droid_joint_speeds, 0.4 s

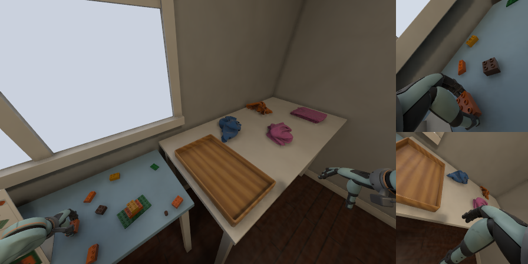R joints 3 144 -34 127 57 0 76, 379 -439 257, 0 0 -100, 100 0 0, 81, tips 13 -10 103, 18 89 104, 3 90 105. L joints -11 70 -10 107 43 -55 76, 377 503 29, -1 0 -100, -90 -44 0, 45, tips 13 -6 105, 18 -63 105, 3 -63 106. Torso joints 246. Base. Head -1 28. Camera 148 -1 649, 82 -1 -58, -1 -100 0

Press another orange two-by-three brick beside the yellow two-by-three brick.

[-0.01, 0.00, 0.01, 0.00, 0.00, 0.00, 0.00, 0.00, 0.000, 0.000, 0.000, 0.000, 0.000, 0.000, 0.000, 0.000, 0.000, 0.17, 0.06, 0.11, 0.50, 0.31, -0.93, 0.70, 0.66, 0.007, -0.065, -0.021, -0.001, 0.042, -0.015, 0.002, 0.028, -0.008, 0.000, 0.000, 0.000, 0.000, 0.00, 0.00]
